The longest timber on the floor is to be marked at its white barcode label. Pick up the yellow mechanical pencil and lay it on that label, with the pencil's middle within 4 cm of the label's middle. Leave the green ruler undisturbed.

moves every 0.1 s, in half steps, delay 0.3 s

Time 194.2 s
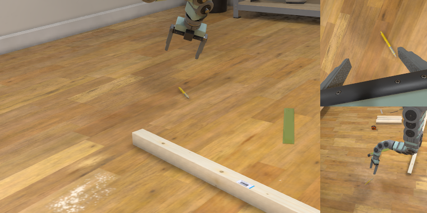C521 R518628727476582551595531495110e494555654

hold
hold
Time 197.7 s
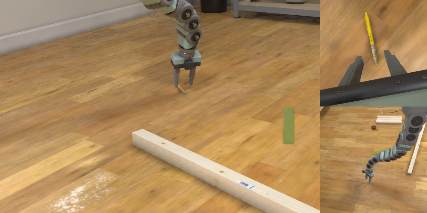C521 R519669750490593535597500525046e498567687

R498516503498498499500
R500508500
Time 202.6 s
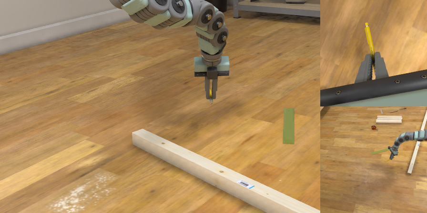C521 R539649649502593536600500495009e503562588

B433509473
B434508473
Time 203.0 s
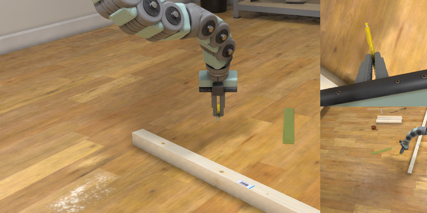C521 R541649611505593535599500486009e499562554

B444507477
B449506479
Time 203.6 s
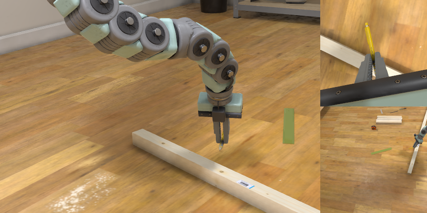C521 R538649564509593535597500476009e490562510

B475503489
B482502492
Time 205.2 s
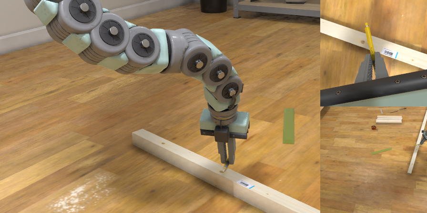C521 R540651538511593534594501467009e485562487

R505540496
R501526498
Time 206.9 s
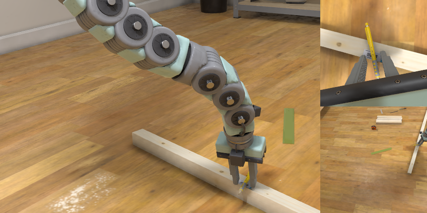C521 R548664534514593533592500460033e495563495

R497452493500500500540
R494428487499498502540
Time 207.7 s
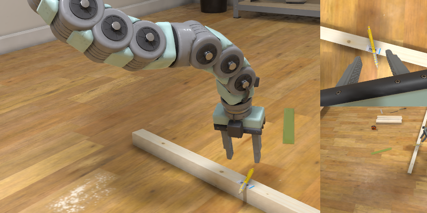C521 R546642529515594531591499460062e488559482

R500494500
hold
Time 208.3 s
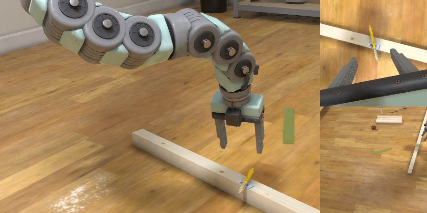C521 R545636526514594532592500460077e487556477

hold
hold
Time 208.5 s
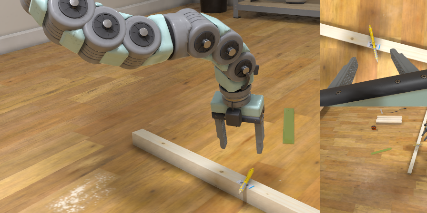C521 R545635526514594532592500460077e487556477

hold
hold
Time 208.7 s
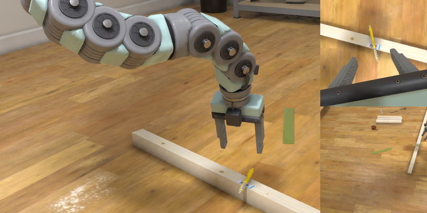C521 R545635526514594532592500460077e487556477

hold
hold
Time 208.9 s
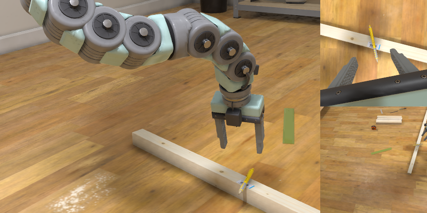C521 R545635526514594532592500460077e487556477

done
